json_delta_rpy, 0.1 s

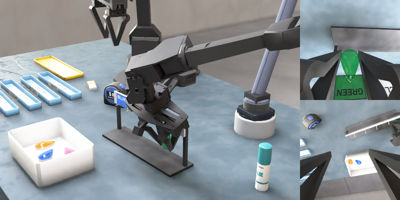R 322 -148 1052, 0 -3 -100, 7 100 -3, 66. L 283 44 861, -39 -16 -91, 21 -97 8, 28. Camera 691 732 1292, -44 -81 -38, -88 48 -1

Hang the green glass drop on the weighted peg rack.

{"left": {"position": {"x": -2.1, "y": -0.2, "z": -0.3}, "grip": 0.36}}
